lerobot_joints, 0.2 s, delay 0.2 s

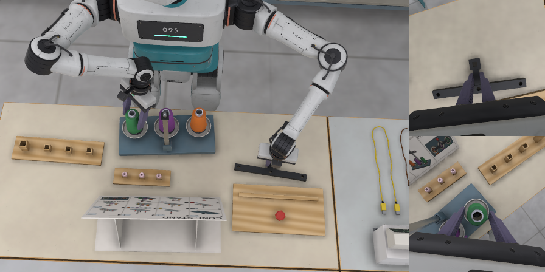R joints 113 22 -118 135 -95 75 -25, 312 -126 115, 18 -18 -97, -71 -71 0, 68. L joints 96 60 -122 95 -85 71 26, 416 373 17, -14 2 -99, 12 99 0, 17. Torso joints 355. Base. Camera 1084 93 1677, -42 2 -91, -4 100 4
{"right_j1.pos": 112.6, "right_j2.pos": 21.5, "right_j3.pos": -117.7, "right_j4.pos": 134.9, "right_j5.pos": -94.8, "right_j6.pos": 75.5, "right_j7.pos": -24.8, "right_grip.pos": 53, "left_j1.pos": 96.2, "left_j2.pos": 60.1, "left_j3.pos": -121.9, "left_j4.pos": 95.2, "left_j5.pos": -85.2, "left_j6.pos": 70.8, "left_j7.pos": 25.8, "left_grip.pos": 13, "t1.pos": 355.2, "forward.pos": 0.0, "left.pos": 0.0, "turn_left.pos": 0.0}

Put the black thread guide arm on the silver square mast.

{"right_j1.pos": 117.4, "right_j2.pos": 23.8, "right_j3.pos": -111.2, "right_j4.pos": 135.8, "right_j5.pos": -85.8, "right_j6.pos": 78.5, "right_j7.pos": -29.1, "right_grip.pos": 53, "left_j1.pos": 101.4, "left_j2.pos": 61.2, "left_j3.pos": -119.6, "left_j4.pos": 101.2, "left_j5.pos": -85.7, "left_j6.pos": 77.3, "left_j7.pos": 18.2, "left_grip.pos": 7, "t1.pos": 355.3, "forward.pos": -0.1, "left.pos": 0.0, "turn_left.pos": 0.0}
